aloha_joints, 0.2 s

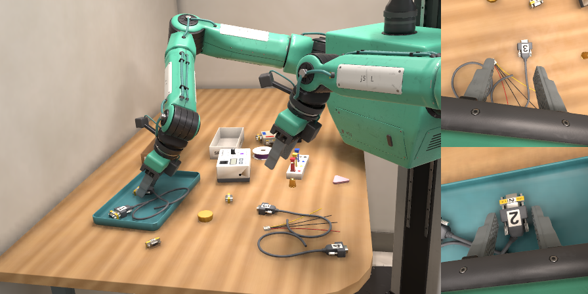R joints 108 32 -122 103 70 -80 121, 650 -235 21, 37 -39 -84, -73 -68 0, 43. L joints 113 45 -99 130 97 -60 23, 457 71 155, 21 -41 -89, -89 -45 0, 50. Torso joints 472. Base. Camera 1000 885 557, -42 -83 -36, -88 47 -7
[1.973, 0.791, -1.731, 2.269, 1.686, -1.040, 0.396, 0.45, 1.883, 0.565, -2.126, 1.798, 1.219, -1.396, 2.105, 0.39, 0.472, 0.000, 0.000, 0.000]

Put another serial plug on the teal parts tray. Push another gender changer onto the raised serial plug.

[1.966, 0.764, -1.746, 2.287, 1.607, -1.016, 0.503, 0.45, 1.910, 0.573, -2.106, 1.804, 1.246, -1.420, 2.082, 0.44, 0.472, 0.000, 0.000, 0.000]
